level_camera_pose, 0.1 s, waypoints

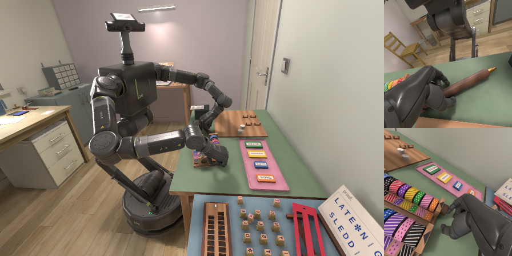R 83 505 618, -2 96 26, 100 0 7, 18, tips 15 24 124, 15 70 126, 7 43 74, -10 40 66, -21 39 59. L 53 527 1003, -7 97 23, 95 0 31, 21, tips 15 -22 124, 15 -72 126, 6 -43 73, -10 -40 63, -22 -40 58. Base. Camera 547, -3 46 89, 100 6 0
R521626405498596526600500507018t500500500i500500500m500500500r500500500l500500500 L513632501493597523595500531021t500500500i500500500m500500500r500500500l500500500 B500500500

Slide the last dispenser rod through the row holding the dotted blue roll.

R521626405498596526600500507019i500499500r500500499 Lr500500502l500500502
